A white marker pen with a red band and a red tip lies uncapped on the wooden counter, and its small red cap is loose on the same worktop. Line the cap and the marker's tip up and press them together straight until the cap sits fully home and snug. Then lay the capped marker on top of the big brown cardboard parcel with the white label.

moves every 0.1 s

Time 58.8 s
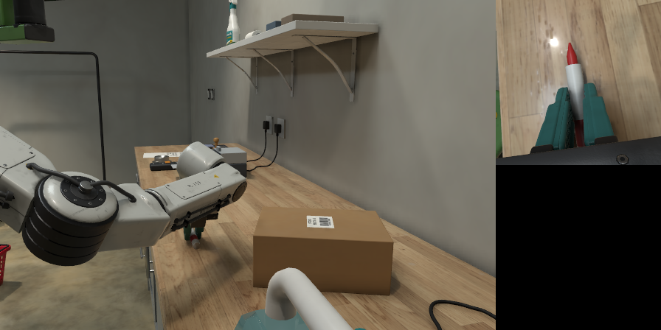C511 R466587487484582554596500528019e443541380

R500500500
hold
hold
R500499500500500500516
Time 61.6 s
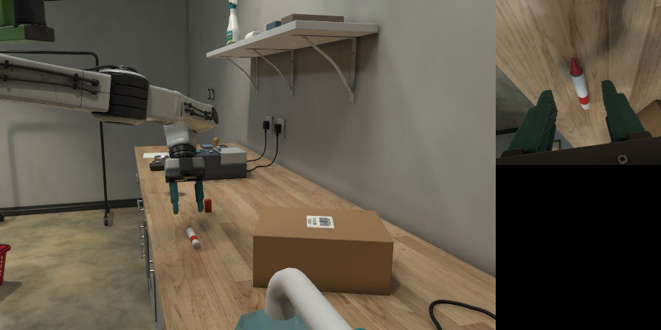C511 R463576498514586452596500528050e441505448

R502508492
R504515485
R505519481
R505518482
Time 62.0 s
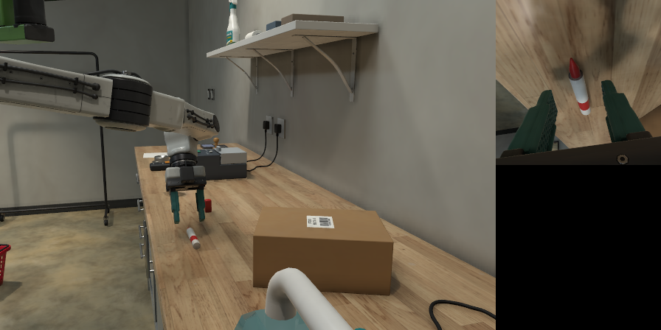C511 R465582493515586452596500529050e443508443

R505515485
R503510490
R502505494
R500502498
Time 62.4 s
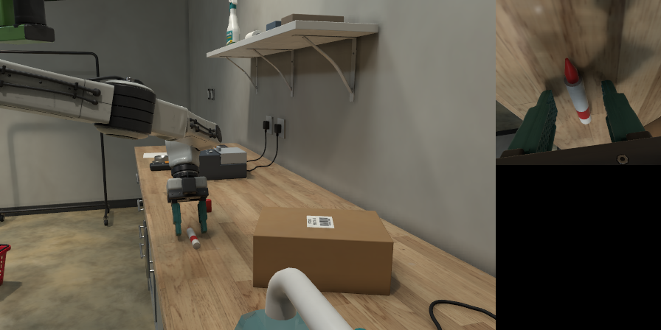C511 R466587488515586452596500529050e445510439

hold
R500500500500500500460
R500500500500500500460
R500500500500500500460
hold
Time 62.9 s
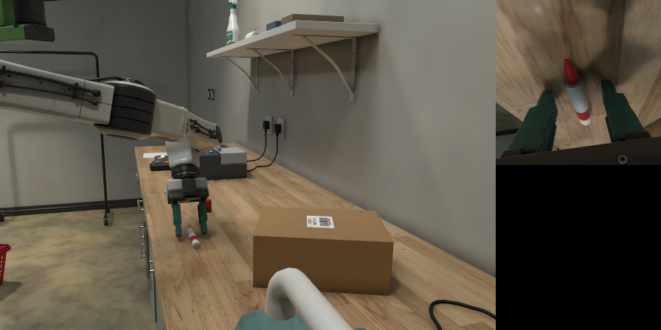C511 R466587488515586452596500529044e445511439

hold
R499499500500500500460
hold
hold
